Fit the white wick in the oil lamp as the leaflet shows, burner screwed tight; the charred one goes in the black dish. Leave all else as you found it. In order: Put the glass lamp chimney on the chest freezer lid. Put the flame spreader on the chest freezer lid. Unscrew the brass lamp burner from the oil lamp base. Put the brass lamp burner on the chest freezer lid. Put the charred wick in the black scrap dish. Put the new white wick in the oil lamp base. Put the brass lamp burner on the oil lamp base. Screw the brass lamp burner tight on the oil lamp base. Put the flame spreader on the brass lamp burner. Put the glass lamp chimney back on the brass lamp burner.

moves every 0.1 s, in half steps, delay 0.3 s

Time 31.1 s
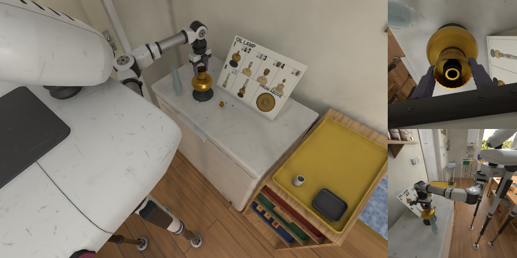C555 R496667456501600500577500563059e421613405

R500500500500394500500
R500500500500392500500
R502500501500394500500
R502500501500394500500e503492499
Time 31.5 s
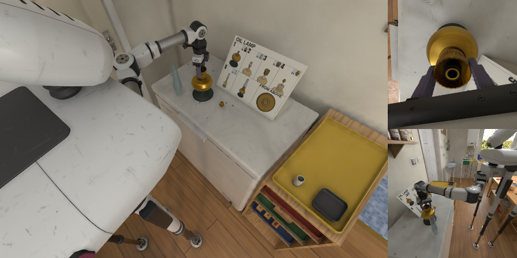C555 R496667456501600500523500597059e421611405

R501500503500394500500
R501500503500394500500
R501500503500394500500
R501500503500392500500
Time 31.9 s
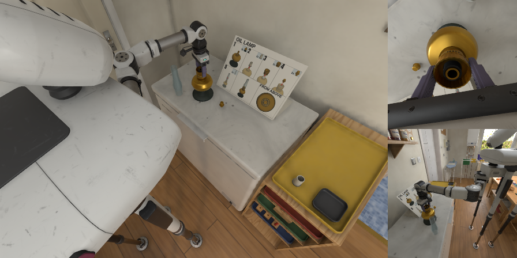C555 R496667456501600500458500591059e421609404

R501498503500392500500
R501498503500394500500
R501498503500394500500
R501498503500394500500
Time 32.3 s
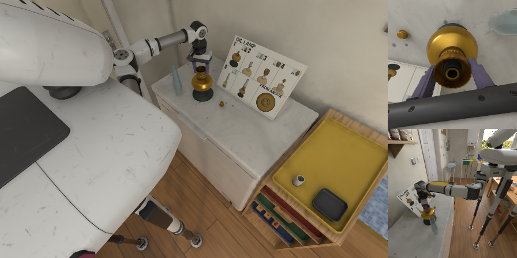C555 R496667456500600500404500527059e422606404

R501498503500394500500
R501498503501392498500e502486497
R499498504501392498500
R499498504501394498500
